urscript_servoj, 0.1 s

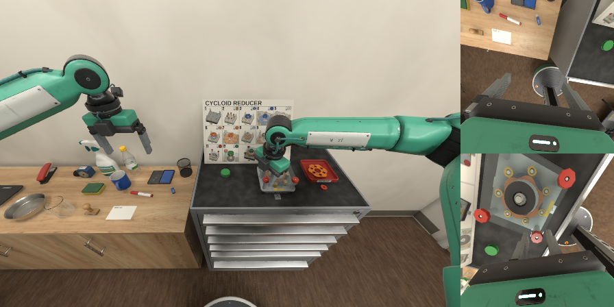R joints 101 39 -102 114 -84 82 -50, 514 -140 90, 0 1 -100, -83 -55 -1, 36. L joints 102 59 -80 112 104 -106 55, 510 306 237, 0 0 -100, 0 -100 0, 110. Torso joints 690. Base. Camera 141 0 530, 76 -1 -65, -1 -100 0
servoj([1.7662, 0.6875, -1.7772, 1.9953, -1.4713, 1.4247, -0.8727]) # right
rq_move(171) # right
servoj([1.7835, 1.0342, -1.4035, 1.9490, 1.8081, -1.8512, 0.9582]) # left
rq_move(0) # left
set_torso([0.690])
set_base([0.000, 0.000, 0.0000])

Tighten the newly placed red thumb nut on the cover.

servoj([1.7506, 0.6878, -1.7629, 1.9926, -1.4777, 1.4335, -1.3872]) # right
servoj([1.7817, 1.0347, -1.4045, 1.9502, 1.8064, -1.8491, 0.9581]) # left
set_torso([0.691])
set_base([0.000, 0.000, -0.0002])
